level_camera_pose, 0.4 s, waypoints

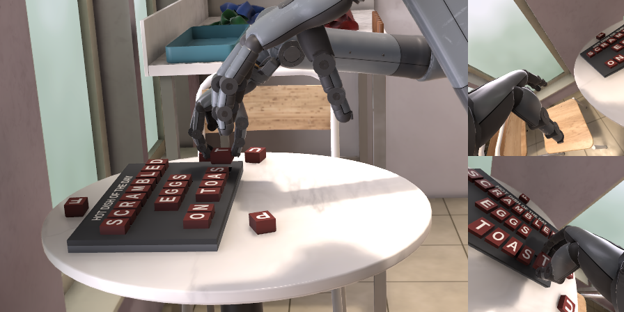R -43 361 1287, 0 100 1, -99 0 15, 31, tips 17 22 124, 26 70 125, 6 69 125, -13 42 57. L 41 184 773, 0 100 0, 100 0 0, 96, tips 17 13 122, 29 -106 123, 6 -107 125, -18 -107 121. Base. Camera 419, -2 28 96, 100 6 0
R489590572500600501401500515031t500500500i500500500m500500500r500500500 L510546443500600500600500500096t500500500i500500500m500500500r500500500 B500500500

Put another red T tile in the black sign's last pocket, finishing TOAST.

R488593572499600501401499512016t501514497i499494499m500493498r500499500
